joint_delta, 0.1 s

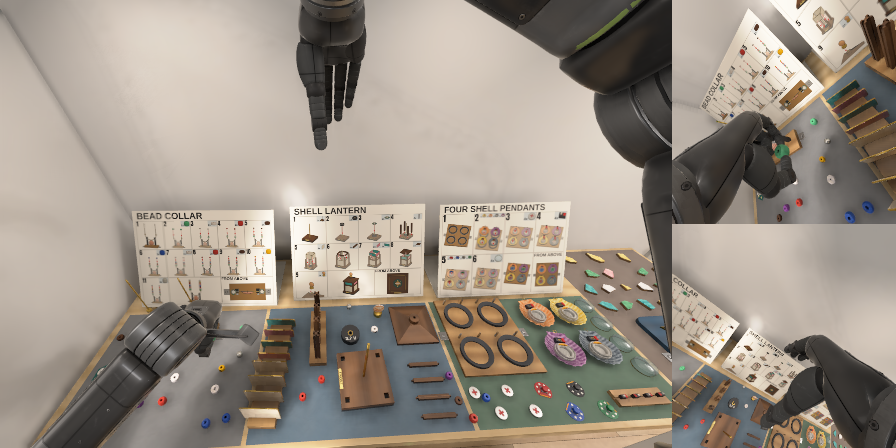R joints 128 14 -79 83 -91 102 -112, 437 -1 579, 0 0 -100, 100 0 0, 96, tips 15 -12 123, 21 106 124, 4 106 125, -13 107 122, -28 104 102. L joints 17 37 -26 137 11 -107 37, 369 251 160, -2 23 -97, -100 -8 0, 6, tips 18 -32 106, 18 -62 107, 6 -44 65, -10 -42 58, -22 -41 52. Torso joints 349. Base. Head -3 36. Camera 83 -4 675, 80 -4 -60, -5 -100 0

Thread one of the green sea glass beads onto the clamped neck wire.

Rt500500500 L518546593501590483467496t500498499i501504498m500500500r500500500l500500500 B500500500
